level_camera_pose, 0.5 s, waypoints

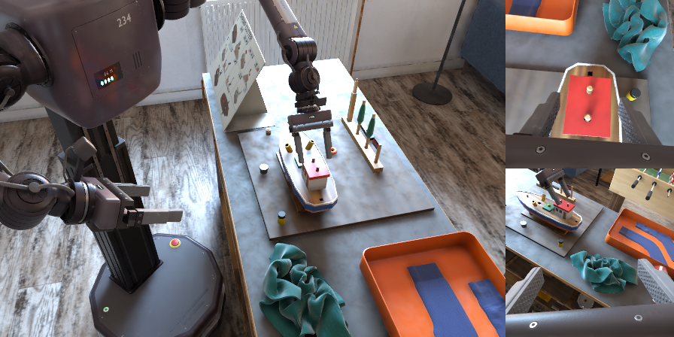R -171 542 479, 74 52 44, 63 -28 -72, 110. L 162 760 833, 14 76 -63, -98 0 -22, 68. Base. Camera 945, -1 69 72, 100 1 0
R457636370574552544563472428110 L540690458514576437402500478068 B500500500

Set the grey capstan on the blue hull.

L540689459514576437402500478068
